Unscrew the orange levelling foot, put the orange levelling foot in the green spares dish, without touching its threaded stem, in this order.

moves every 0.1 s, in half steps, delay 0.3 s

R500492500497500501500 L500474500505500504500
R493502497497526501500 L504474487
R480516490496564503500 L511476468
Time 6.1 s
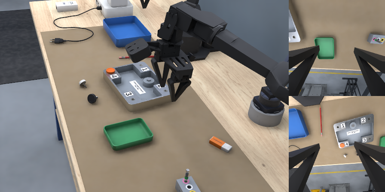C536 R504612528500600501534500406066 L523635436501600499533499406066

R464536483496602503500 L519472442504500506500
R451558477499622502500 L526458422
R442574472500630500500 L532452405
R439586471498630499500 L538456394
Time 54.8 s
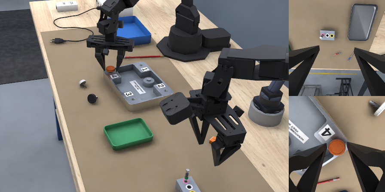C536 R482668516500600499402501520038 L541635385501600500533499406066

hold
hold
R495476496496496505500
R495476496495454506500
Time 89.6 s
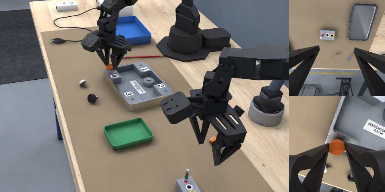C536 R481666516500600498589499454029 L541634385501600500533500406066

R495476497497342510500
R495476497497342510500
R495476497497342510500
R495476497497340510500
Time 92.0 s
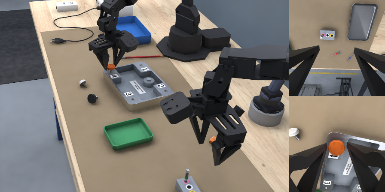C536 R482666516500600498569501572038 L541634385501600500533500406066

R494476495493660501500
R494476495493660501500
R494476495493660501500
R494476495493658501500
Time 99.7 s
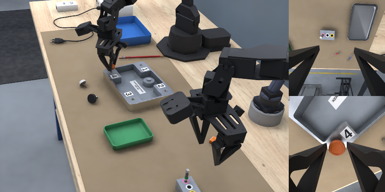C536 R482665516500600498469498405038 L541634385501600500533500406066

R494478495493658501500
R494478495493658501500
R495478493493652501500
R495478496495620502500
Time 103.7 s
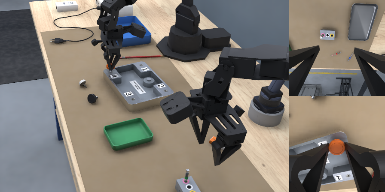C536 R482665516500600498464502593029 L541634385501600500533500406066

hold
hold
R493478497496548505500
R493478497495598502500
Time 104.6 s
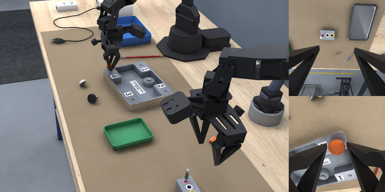C536 R482665516500600498487502599038 L541634385501600500533500406066

R494478495494660499500
R494478495494658499500
R494478495494658499500
R494478495496660500500
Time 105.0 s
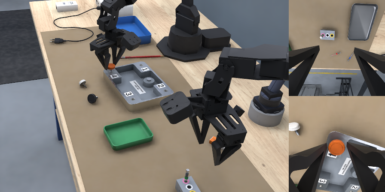C536 R482665516500600498569501572038 L541634385501600500533500406066

R494478495496660500500
R494478495496660500500
R494478495493660501500
R494478495493658501500
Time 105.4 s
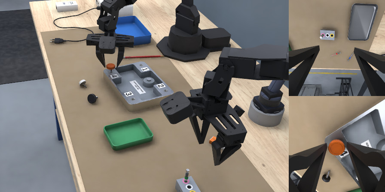C536 R482665516500600498600500491038 L541634385501600500533500406066

R494478495493660501500
R494478495493660501500
R494478495493660501500
R494478495493658501500
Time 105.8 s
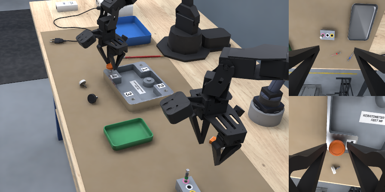C536 R482665516500600498555498417038 L541634385501600500533500406066

R494478495493660501500
R494478495493660501500
R494478495493660501500
R494478495493658501500
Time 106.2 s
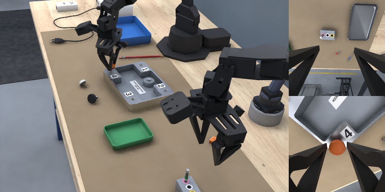C536 R482665516500600498469498405038 L541634385501600500533500406066

R494478495493658501500
R494478495493658501500
R494478495493652501500
R494478495495620502500
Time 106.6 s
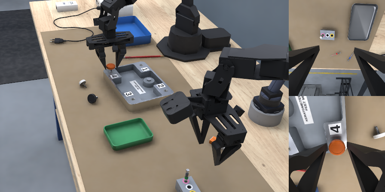C536 R482665516500600498406499465038 L541634385501600500533500406066

R494478495495580502484
R494478495496540505500
hold
hold
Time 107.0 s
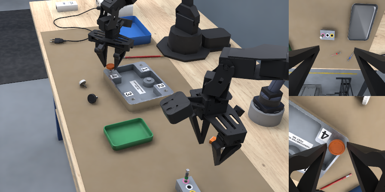C536 R482665516500600498412501547038 L541634385501600500533500406066

R494478495496494505500
R494478495497452507500
R494478495497402507490
R495478496497362510500
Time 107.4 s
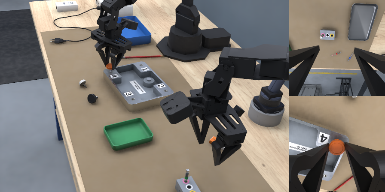C536 R482665516500600498421501561029 L541634385501600500533500406066

R495478496497346510500
R495478496497342510500
R495478496497340510500
R495478496497340510500
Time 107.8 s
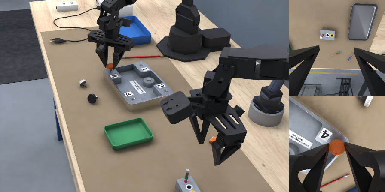C536 R482665516500600498403500525029 L541634385501600500533500406066

R495478496497342510500
R495478496498342508500
R495478496498342508500
R495478496498340508500
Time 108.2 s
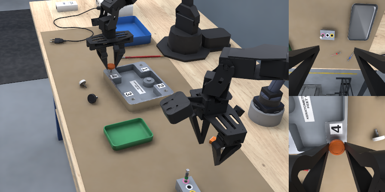C536 R481665516500600498420499440029 L541634385501600500533500406066

R495478496498340508500
R495478496498340508500
R495478496498340508500
R495478496498340508500
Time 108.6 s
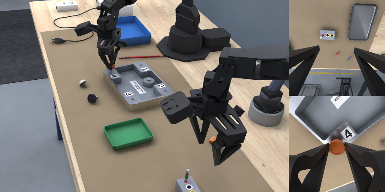C536 R481665516500600498497498400029 L541634385501600500533500406066

R495478496498340508500
R495478497498342508500
R495478497498342508500
R495478497498342508500
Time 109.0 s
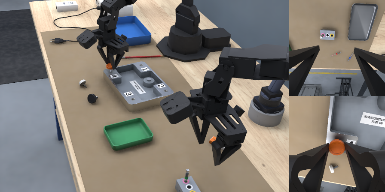C536 R481665516500600498576499436029 L541634385501600500533500406066

R495478497498342508500
R495478497497340510500
R495478497497340510500
R495478497497340510500
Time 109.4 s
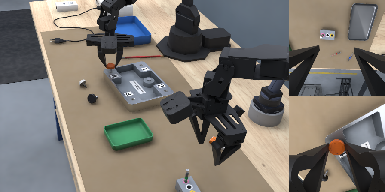C536 R482665516500600498598501520029 L541634385501600500533500406066

R495478497497342510500
R495478497497342510500
R495478497497348510500
R495478497497382507500
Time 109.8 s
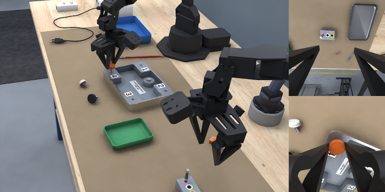C536 R482665516500600498546502589029 L541634385501600500533500406066

R493478497497420507510
hold
hold
R494478495496494505500
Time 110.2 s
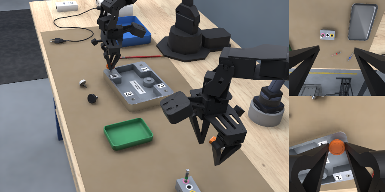C536 R482665516500600498472502596029 L541634385501600500533500406066

hold
hold
R494478495494550504500
R494478495495600502500
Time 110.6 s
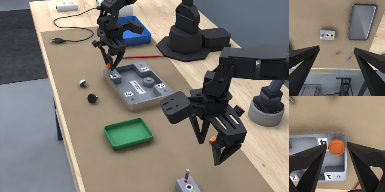C536 R482665516500600498449502586039 L541634385501600500533500406066

R494478495493642501500
R494478495493654501500
R494478495494658499500
R495478496494660499500
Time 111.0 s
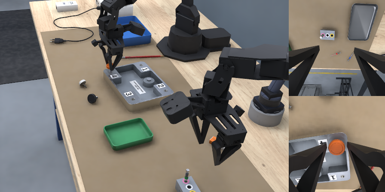C536 R482665516500600498467502594039 L541634385501600500533500406066

R495478496494660499500
R495478497494660499500
R495478497496660500500
R495478497496660500500
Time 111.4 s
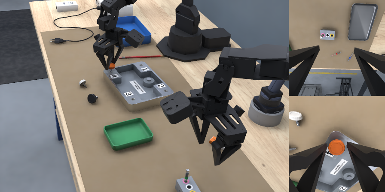C536 R482665516500600498551502586039 L541634385501600500533500406066

R495478496496660500500
R494478495493658501500
R494478495493658501500
R494478495493658501500
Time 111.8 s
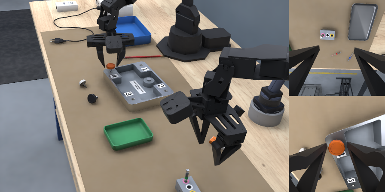C536 R482665516500600498599500513039 L541634385501600500533500406066

R494478495493660501500
R494478495493660501500
R494478495493660501500
R494478495493658501500
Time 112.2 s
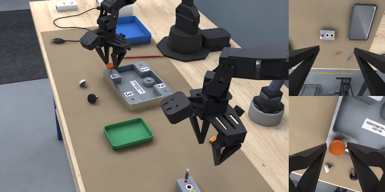C536 R482664516500600498572499431039 L541634385501600500533500406066

R495478496493660501500
R495478496494660499500
R495478496494660499500
R495478496494660499500
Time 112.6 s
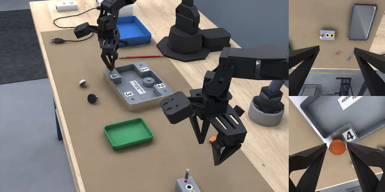C536 R482664516500600498491498400039 L541634385501600500533500406066

R494478495494660499500
R494478495496660500500
R493478497495660502500
R493478497495652502500
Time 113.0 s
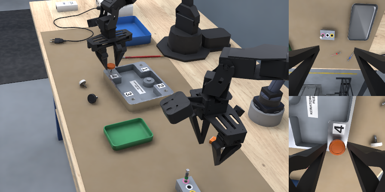C536 R482664516500600498416499445039 L541634385501600500533500406066

R494478495495618502500
R495478493494578504483
R495478493494540504500
hold
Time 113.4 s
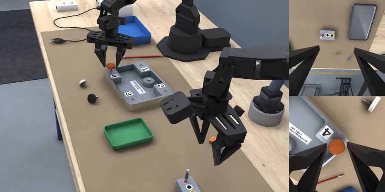C536 R482664516500600498405501531039 L541634385501600500533500406066

R494478495
R494478495496496505500
R494478495495454506500
R494478495497404507490
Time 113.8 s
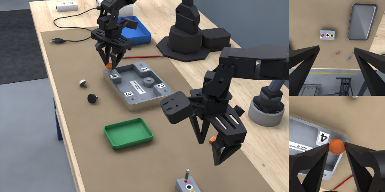C536 R482664516500600498420501561029 L541634385501600500533500406066

R494478495496364509500
R494478495497348510500
R494478495497342510500
R495478496497340510500
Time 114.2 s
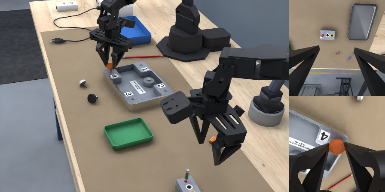C536 R482664516500600498410501543029 L541634385501600500533500406066

R495478496497340510500
R495478496498340508500
R495478496498340508500
R495478496498340508500
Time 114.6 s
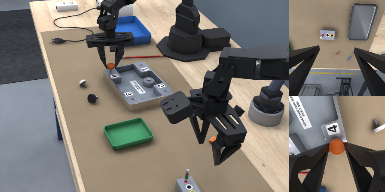C536 R481664516500600498409499459029 L541634385501600500533500406066

R497478496498340508500
R497478496498340508500
R497478496498340508500
R497478496498342508500
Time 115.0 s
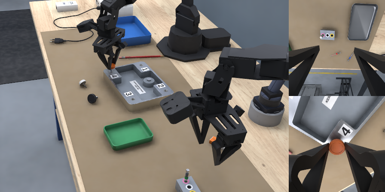C536 R481664516500600498464498407029 L541634385501600500533500406066

R497478496498342508500
R497478496498342508500
R496478498498340508500
R496478498498340508500
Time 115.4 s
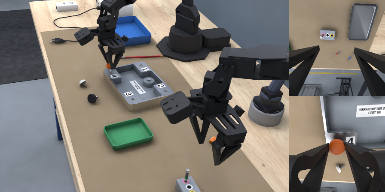C536 R481664516499600498551498414029 L541634385501600500533500406066

R496478498498342508500
R496478498498342508500
R495478497498342508500
R495478497497340510500
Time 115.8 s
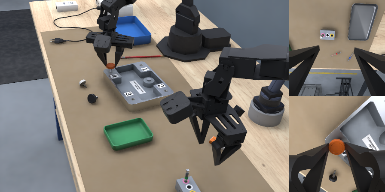C536 R481664515500600498599500486029 L541634385501600500533500406066

R495478497497342510500
R493478497497342510500
R493478497497340510500
R493478497497346510500
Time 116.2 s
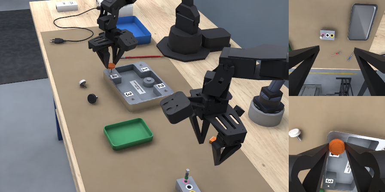C536 R482664515500600498572501569029 L541634385501600500533500406066

R493478497497380510500
R493478497497422507510
R493478497495460506509
hold
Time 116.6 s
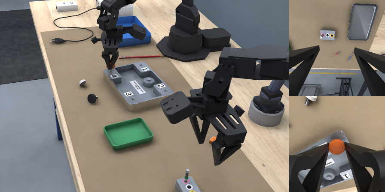C536 R482664516500600498481502598029 L541634385501600500533500406066

hold
R494478495
hold
hold
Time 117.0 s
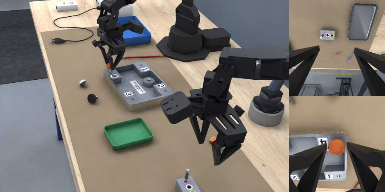C536 R482664516500600498449502586038 L541634385501600500533500406066

R494478495496550505500
R494478495495600502500
R494478495495640502500
R494478495495654502500
R494478495495658502500
R494478495493658501500
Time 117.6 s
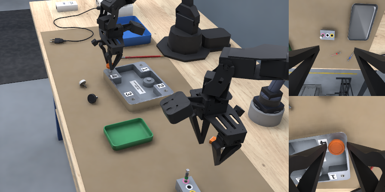C536 R482664516500600498467502594038 L541634385501600500533500406066

R495478493493658501500
R495478493493658501500
R496478494493660501500
R496478494493658501500
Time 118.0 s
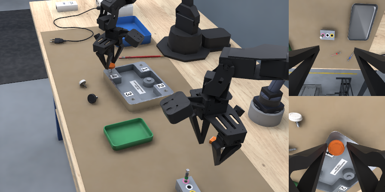C536 R481664516500600498552501586038 L541634385501600500533500406066

R496478494493658501500
R496478494493658501500
R496478494493660501500
R496478494493658501500
